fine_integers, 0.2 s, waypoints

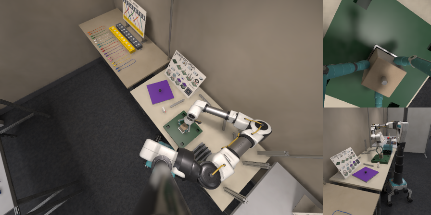R 315 -85 950, -12 -1 -99, -88 47 10, 53, tips 0 -21 199, 32 22 201, -32 22 201. Base. Head 24 69. Camera 28 15 1995, 33 15 -93, 40 -91 0
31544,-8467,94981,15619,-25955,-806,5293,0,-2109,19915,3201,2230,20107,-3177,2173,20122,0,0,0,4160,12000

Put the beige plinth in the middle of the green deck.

31310,-8510,94560,15873,-26355,-617,3776,0,-1699,19812,1524,1783,19843,-1480,1729,19848,0,-1,0,4160,12000
